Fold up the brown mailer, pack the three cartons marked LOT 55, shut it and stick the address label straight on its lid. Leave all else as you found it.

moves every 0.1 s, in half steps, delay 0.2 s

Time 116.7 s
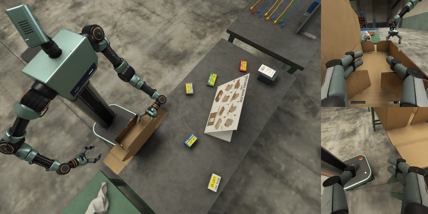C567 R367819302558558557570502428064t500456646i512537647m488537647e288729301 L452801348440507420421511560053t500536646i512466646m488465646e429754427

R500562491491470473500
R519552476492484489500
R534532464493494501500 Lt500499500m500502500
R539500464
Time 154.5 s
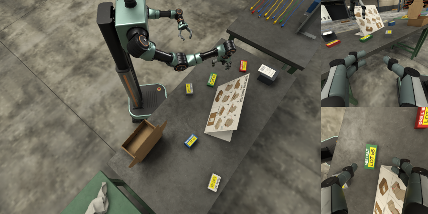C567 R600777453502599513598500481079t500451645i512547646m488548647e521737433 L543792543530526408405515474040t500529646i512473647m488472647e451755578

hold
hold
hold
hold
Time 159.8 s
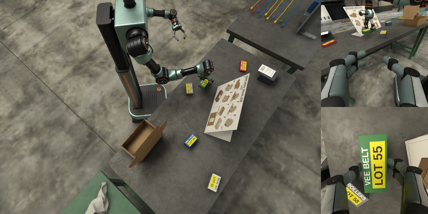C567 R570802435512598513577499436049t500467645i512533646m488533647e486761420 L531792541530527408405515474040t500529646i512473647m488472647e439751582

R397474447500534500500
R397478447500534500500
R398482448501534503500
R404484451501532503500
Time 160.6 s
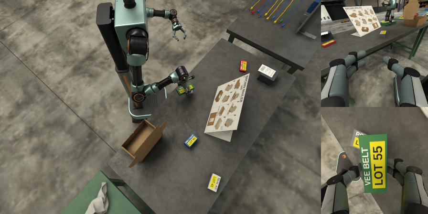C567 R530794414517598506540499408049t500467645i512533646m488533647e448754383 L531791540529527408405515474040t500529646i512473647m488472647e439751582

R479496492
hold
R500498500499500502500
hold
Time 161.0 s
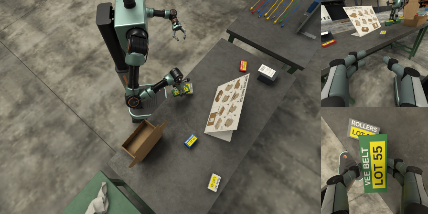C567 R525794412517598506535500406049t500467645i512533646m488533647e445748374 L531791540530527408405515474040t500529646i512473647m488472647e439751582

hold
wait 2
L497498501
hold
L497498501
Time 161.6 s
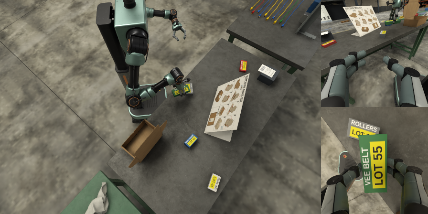C567 R525794412516599506535500406049t500467645i512533646m488533647e445748375 L531791541530527408405515474040t500529646i512473647m488472647e439751582

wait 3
B501500496
B503500488
B506500478
B509500469
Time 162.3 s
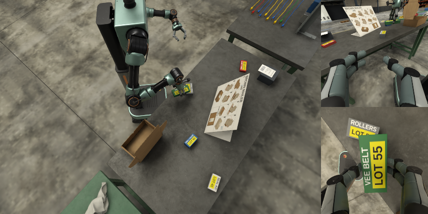C567 R524794411516599506533500406049t500467645i512533646m488533647e444748375 L532791539528527408404515475040t500529646i512473647m488472647e441751583

B512500460
B514499451
B516499444
B518499438
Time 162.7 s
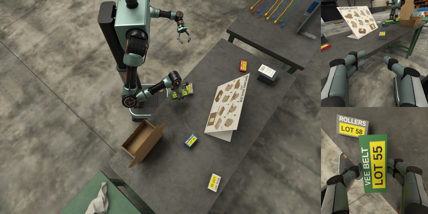C567 R521794402517599504522500403049t500467645i512533646m488533647e437748375 L543791529517527405402515486040t500529646i512473647m488472647e458751582

B519499432
B521498427
B522498423
B523498419
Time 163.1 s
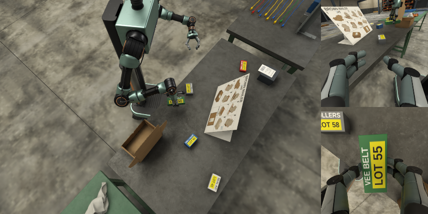C567 R512794387517599500503500400049t500467645i512533646m488533647e425748377 L559791507498527404401515506040t500529646i512473647m488472647e486751576

B523499418
B523499418
B524498416
B523498418
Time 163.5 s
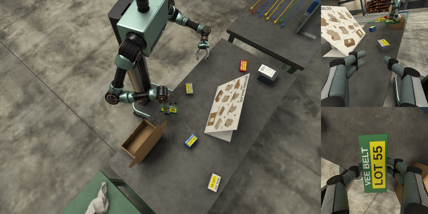C567 R498794371516599496478500402049t500467645i512533646m488533647e410748383 L573791476475527407406515530040t500529646i512473647m488472647e518751561

B522498422
B521499426
B520499432
B518499436
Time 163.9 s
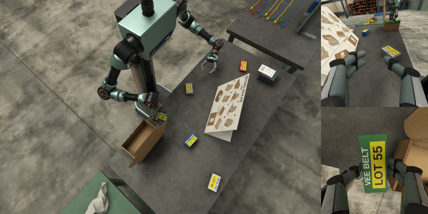C567 R483794361515599493459500409049t500467645i512533646m488533647e401748389 L578791448456527414414515549040t500529646i512473647m488472647e539751545

B516499444
B514499450
B511499459
B508500469
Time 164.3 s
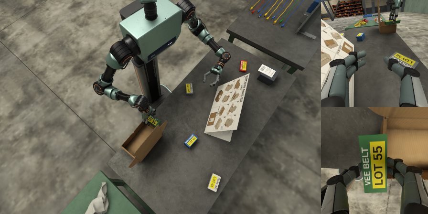C567 R467794354514599490441500419049t500467645i512533646m488533647e391748400 L577791421440527425425515565040t500529646i512473647m488472647e561751521

L498498504 B506500478
B504500487
hold
hold
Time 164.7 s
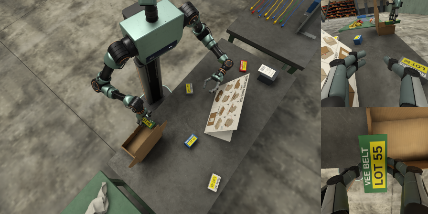C567 R461794353513599489436500423049t500467645i512533646m488533647e389748403 L575791412435527429430515570040t500529646i512473647m488472647e566751513

hold
hold
hold
R490498475
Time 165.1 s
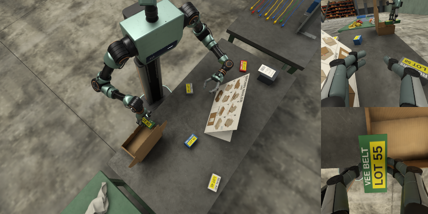C567 R461794353513599489436500423049t500467645i512533646m488533647e389748404 L575791412435527429430515570040t500529646i512473647m488472647e566751512

R483498449
R477498430
R477500430
R480498438498498499500
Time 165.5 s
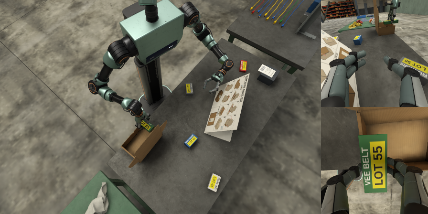C567 R458794343513599489436500423049t500467645i512533646m488533647e384743393 L575791412435527429430515570040t500529646i512473647m488472647e566751512

R485496454
R491496478
R496498494
hold
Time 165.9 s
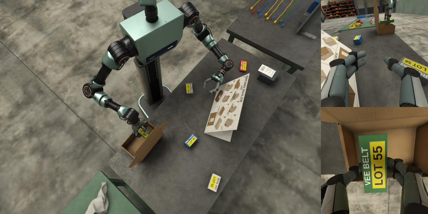C567 R455794333513599489436500423049t500467645i512533646m488533647e382737385 L575791411435527429430515570040t500529646i512473647m488472647e566751512

hold
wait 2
R500498504
hold
hold
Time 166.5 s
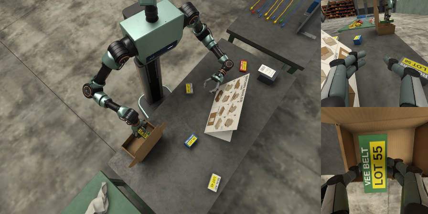C567 R455794333513598489436500423049t500467645i512533646m488533647e382738386 L575791411435527429430515570040t500529646i512473647m488472647e566751512

hold
R511522497500498500500
R522546491
R523560494501498498500
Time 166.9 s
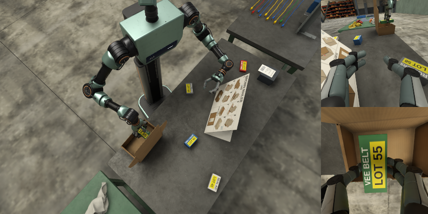C567 R456796333513598489437500422049t500467645i512533646m488533647e385741387 L575791411435527429430515570040t500529646i512473647m488472647e566751512

R515562497500498500500
R507564499
R504560500
R502550501
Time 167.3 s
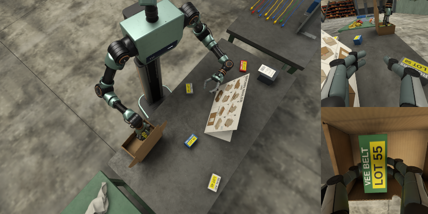C567 R460810331514599490438500422049t500467645i512533646m488533647e397752395 L576792411435527429430515570040t500529646i512473647m488472647e566751512

R500536500
R499518502
R499504502
hold
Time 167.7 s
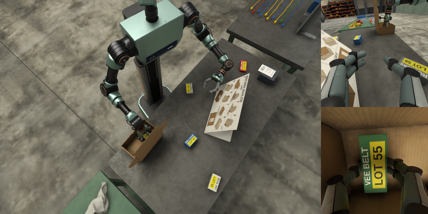C567 R460818331513598489438500422049t500467645i512532646m488532646e401755398 L575791412435527429430515570040t500529646i512473647m488472647e566751512

hold
R500498500500500500500
hold
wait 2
R497500501t500519495i500485497m500486497
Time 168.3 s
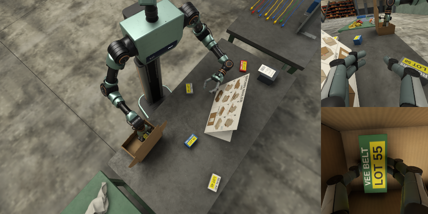C567 R460818331514598489438500422049t500467645i512532646m488532646e402755398 L575791412435527429430515570040t500529646i512473647m488472647e566751512

Rt500508498i500493499m500493499
Rt500499500i500501500m500501500
Rt500499500i500502500m500502500
Rt500498500i500503500m500503500
Rt500497500i500504500m500504500
Rt500491500i500509500m500510500
Rt500490500i500509500m500513500
Rt500493500m500513500
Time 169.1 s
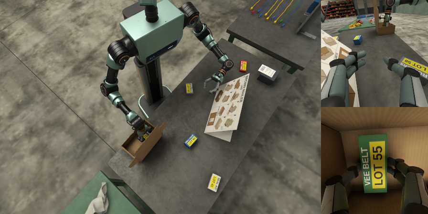C567 R460818331513598489438500422055t500463645i512536646m488535646e401755398 L576791412435527429430515570040t500529646i512473647m488472647e566751512

Rm500510500
R499498502m500507500
R498492504m500504500
R498482504m500499500
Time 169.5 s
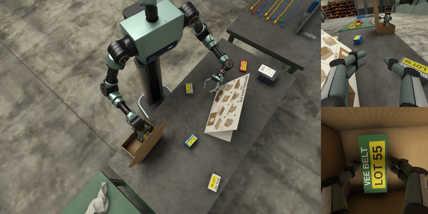C567 R460818331513599489438500422075t500454645i512544646m488549646e401755398 L575791412435527429430515570040t500529646i512473647m488472647e566751512

R499464502m500495500
R499446502501500498500m500494500
R499430502
R499424502
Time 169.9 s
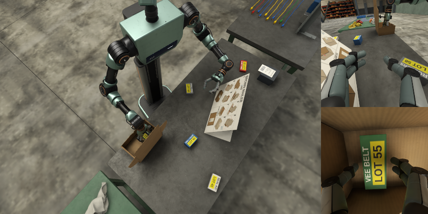C567 R460812331514598489438500422075t500454645i512544646m488548646e398753396 L575791412435527429430515570040t500529646i512473647m488472647e566751512

R511432514501502494500
R528448532501504485500
R548456556502506474500
R561456574503508468500
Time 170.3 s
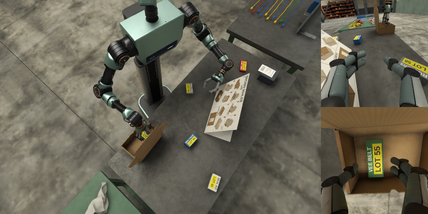C567 R462798333517598489437502422074t500454645i512544646m488545646e391747391 L575791411435527429430515570040t500529646i512473647m488472647e566751512

R566464578503510468500
R562478577505510469500
R552492565502506474500
R539502551501504480500
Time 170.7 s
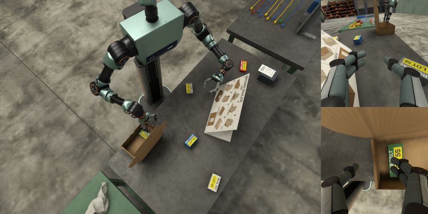C567 R475790348537592489434518427074t500454645i512544646m488545646e390749402 L575791412435527429430515570040t500529646i512473647m488472647e566751512

R523506530502504487500
R507504513
hold
hold
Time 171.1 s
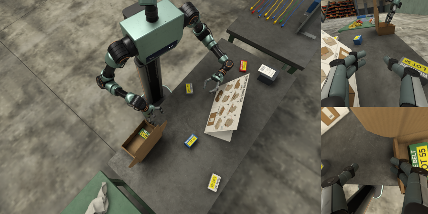C567 R483790357548587489434527429074t500454645i512544646m488545646e394753413 L576791412435527429430515570040t500529646i512473647m488472647e566751512

hold
hold
B500501502
B498504513
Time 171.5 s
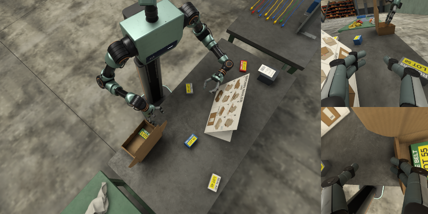C567 R483790357548587489435527429074t500454645i512544646m488545646e394753413 L575791411435527429430515570040t500529646i512473647m488472647e566751512

B496508530
B494513547
B492516558
B491518563
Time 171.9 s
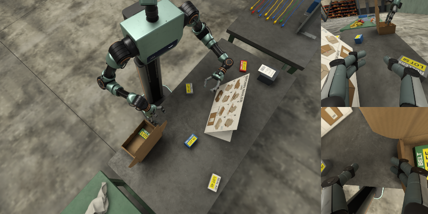C567 R490790359549587492439527426074t500454645i512544646m488545646e399752409 L579791419439527425426515566040t500529646i512473647m488472647e564751522

B492517560
B493515552
B495510538
B498505519
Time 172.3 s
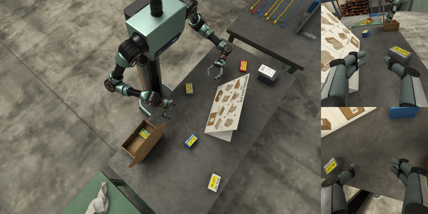C567 R512790372549587500453527416074t500454645i512544646m488545646e414753404 L589792447453526416415515551040t500529646i512473647m488472647e555751544

hold
hold
hold
hold
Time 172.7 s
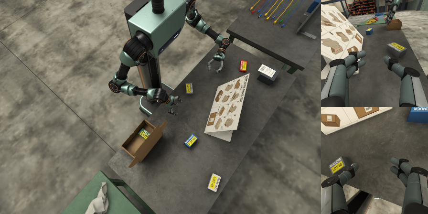C567 R518790375549587503458527414074t500454645i512544646m488545646e416753403 L591791454458527413413515547040t500529646i512473647m488472647e553751548

hold
R506498474495482506500
R514498442489464512500
R521496419487452516500
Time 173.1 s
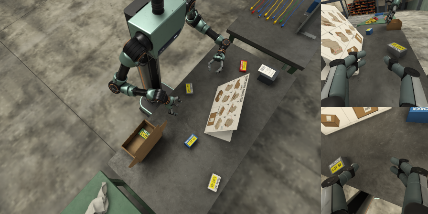C567 R518790375549587503458527413074t500454645i512544646m488545646e418753401 L591791454458527413413515547040t500529646i512473647m488472647e553751548

R525498412485448517500
R527498413485446517500
R525500416484444519500
R528500415484444519500
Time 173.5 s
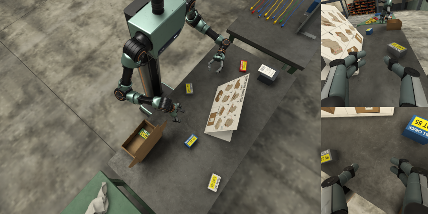C567 R522790358536593509490514402074t500454645i512544646m488545646e435756385 L591791453458527413413515547040t500529646i512473647m488472647e553751548

R528504418482446518500
R531506417482444518500
R534510421484446519500
R536514424485446517500
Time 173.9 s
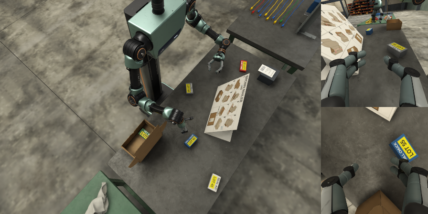C567 R528791339519598510530504405074t500454645i512544646m488545646e458756378 L591791454458527413413515547040t500529646i512473647m488472647e553751548

R537520431483448516500
R533522445484456514500
R525520464488468510500
R514514482493482505500
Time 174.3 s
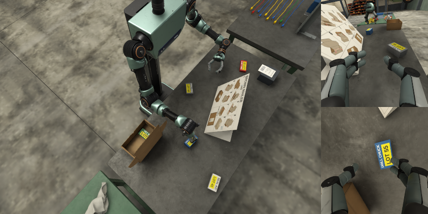C567 R536795323504600504563501423074t500454645i512544646m488545646e477750374 L591792454458527413413515547040t500529646i512473647m488472647e553751548

R503504495
hold
R497498501498500499500
R499502502t500503500i500496500m500495500
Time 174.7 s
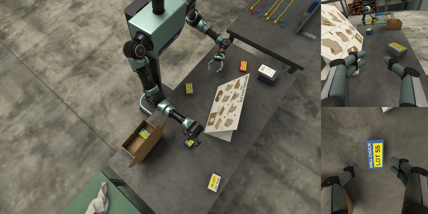C567 R539797320500600501572501430074t500454645i512544646m488545646e481749373 L591791454458527413413515547040t500529646i512473647m488472647e553751548

R504522505t500504500i500495500
R506542505498502499500t500505500i500495500m500495500
R505554507t500505500i500495500m500495500
R502552505t500505500i500495500m500495500
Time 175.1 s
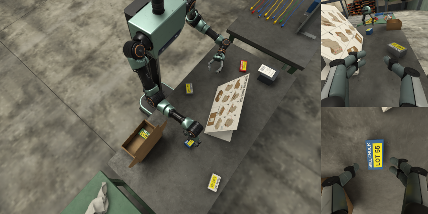C567 R539801320500600500572500430068t500457645i512541646m488541646e482750375 L591791454458527413413515547040t500529646i512473647m488472647e553751548

R501544503t500505500i500495500m500495500
R499532502t500505500i500495500m500495500
R499516502t500505500i500495500m500495500
Rt500505500i500495500m500495500
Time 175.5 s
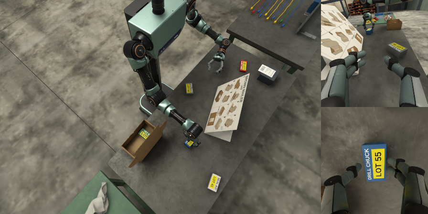C567 R540811321500600500571500430056t500463645i512535646m488536646e483750376 L591791454458527413413515547040t500529646i512473647m488472647e553751548

Rt500505500i500500501m500495500
R497498501t500505500i500501500m500501500
Rt500503500i500497500m500498500
Rt500510497i500491498m500491498
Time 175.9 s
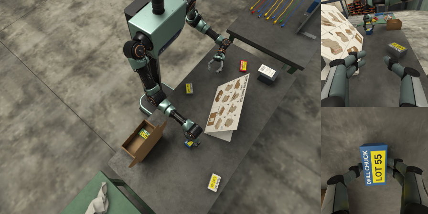C567 R540813321500600500571500430048t500469646i512534647m488533647e483750376 L591791454458527413413515547040t500529646i512473647m488472647e553751548

Rt500517495i500485497m500484497
Rt500519494i500484496m500483496
Rt500519494i500483496m500482496
Rm500483496
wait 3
R498496499
hold
hold
R483468503499496497500
R467438503498492495500
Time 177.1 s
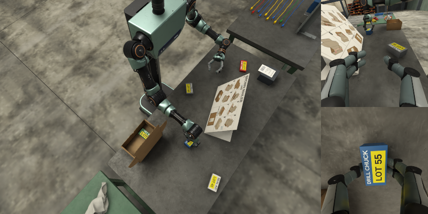C567 R540813321500600500571500430045t500470645i512531646m488531646e483750376 L591791454458527413413515547040t500529646i512473647m488472647e553751548

R453410499496482491500
R445390494493472487500
R444382496491460487500
R445384503488448487500
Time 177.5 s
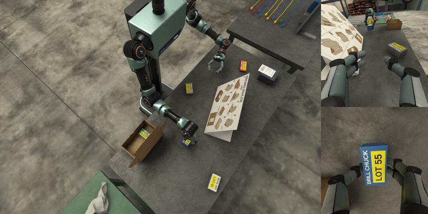C567 R532796320507600497579492440045t500470645i512531646m488531646e469753374 L591791454458527413413515547040t500529646i512473647m488472647e553751548

R449392512488440492500
R452398523487438495500
R458408535487436498500
R459420542490436502500
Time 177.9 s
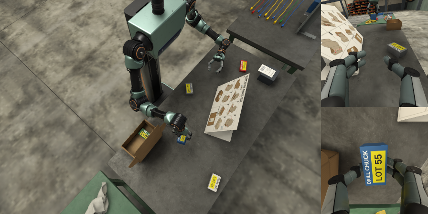C567 R523776321515599493595483472045t500470645i512531646m488531646e455750368 L591791454458527413413515547040t500529646i512473647m488472647e553751548

R461430545491436504500
R461438550492436507500
R459448553494436508500
R458452555495436511500
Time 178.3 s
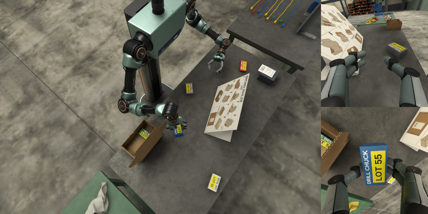C567 R513759332517598492596485525045t500470645i512531646m488531646e437739359 L591791454458527413413515547040t500529646i512473647m488472647e553751548

R456458556496436512500
R454464555498436513500
R453470552501436516500
R454476546503440517500
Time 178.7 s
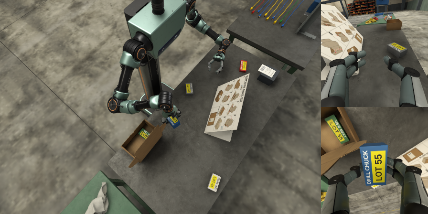C567 R505752342513599495578493562045t500470645i512531646m488531646e428730355 L591791454458527413413515547040t500529646i512473647m488472647e553751548

R461486527503446515500
R469494509503456513500
R483498498502476505500
R492496498501492503500
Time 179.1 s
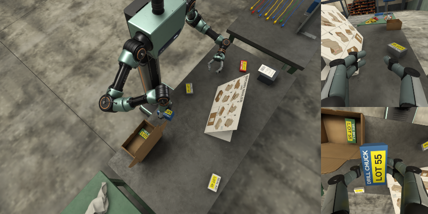C567 R496749349501600500543500590045t500470645i512531646m488531646e420716351 L591791454458527413413515547040t500529646i512473647m488472647e553751548

hold
R498496504500500500500
R498496504
hold
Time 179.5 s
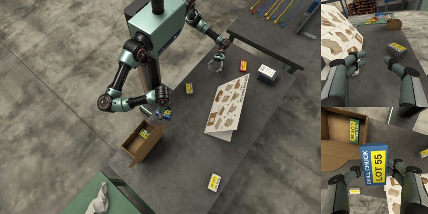C567 R495749349500600500540500592045t500470645i512531646m488531646e420715351 L591791454458527413413515547040t500529646i512473647m488472647e553751548

B499500499
B494503490
B485507473
B475512455
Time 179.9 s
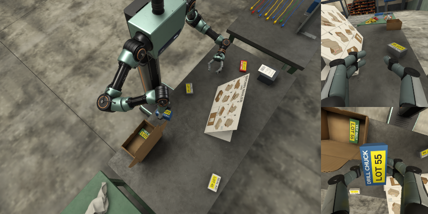C567 R494749349500600500541500591045t500470645i512531646m488531646e418715353 L590792453457527414413515548040t500529646i512473647m488472647e553751548

B467516444
B464518439
B466517441
B474513453
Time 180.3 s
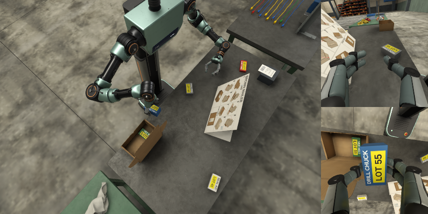C567 R472749359500600500553500585045t500470645i512531646m488531646e401714368 L581791450446527420421515559040t500529646i512473647m488472647e557751549

B483509469
B494504487
hold
hold
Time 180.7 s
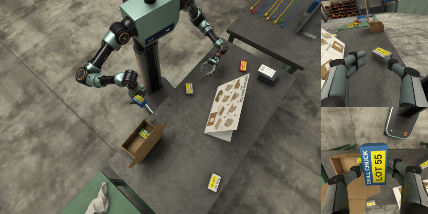C567 R453748373501600500563500578045t500470645i512531646m488531646e381715394 L573791449437526427428515568040t500529646i512473647m488472647e562751549

hold
hold
hold
hold
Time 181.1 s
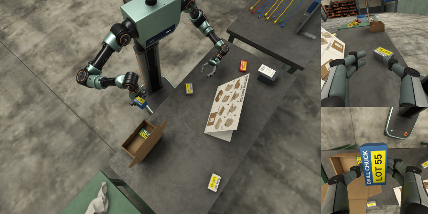C567 R454749371500600500563500578045t500470645i512531646m488531646e382715393 L574791448437527427428515568040t500529646i512473647m488472647e562751548

hold
hold
hold
R494510481
